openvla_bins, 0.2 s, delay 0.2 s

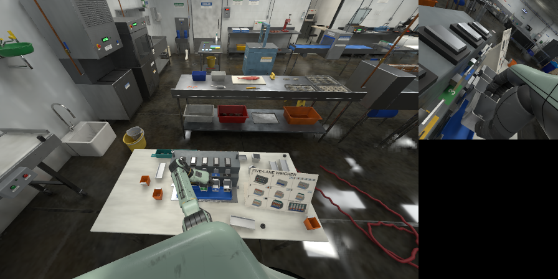R -36 294 952, 9 71 70, 99 -4 -9, 50, tips 20 21 148, 31 90 150, 8 90 149, -13 52 67. Base. Head 69 45. Camera 1055, 0 -71 -71

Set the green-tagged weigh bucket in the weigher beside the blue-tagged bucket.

128 128 129 128 128 128 77 128 128 128 128 128 128 128 128 128 128 128 128 128 128 128 128 128
